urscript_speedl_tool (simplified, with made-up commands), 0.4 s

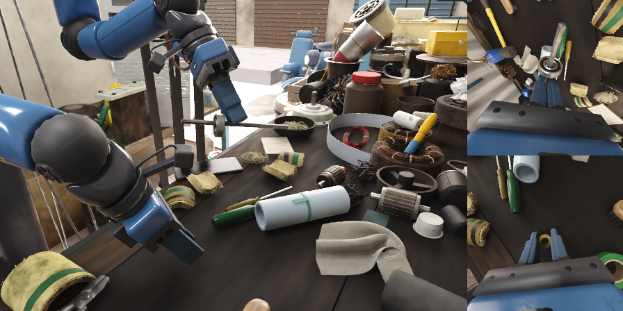R -72 331 383, 48 84 26, 48 0 -88, 25. L 3 180 539, 44 82 -36, -26 50 83, 6. Camera 362, 0 43 90, 100 1 0

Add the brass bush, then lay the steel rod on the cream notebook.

right: speedl(in_tool([0.063, -0.060, -0.106, 0.05, 0.64, -0.62]), a=5)
right: rq_move(255)
left: speedl(in_tool([0.000, 0.000, 0.000, 0.00, 0.00, 0.00]), a=5)
left: rq_move(255)
